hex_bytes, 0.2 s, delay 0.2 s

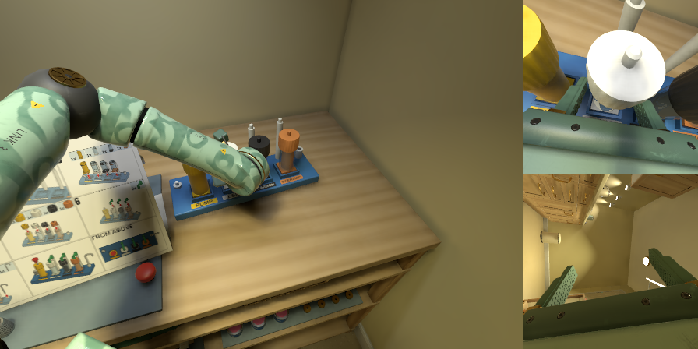R 113 678 -376, -77 -29 -57, 45 -88 -16, 110. L -86 479 490, -26 67 69, 94 1 35, 68. Base. Camera 1422, 0 71 71, 100 0 0

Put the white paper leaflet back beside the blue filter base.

8008008008008008000008707FE71A80080080061F800800800
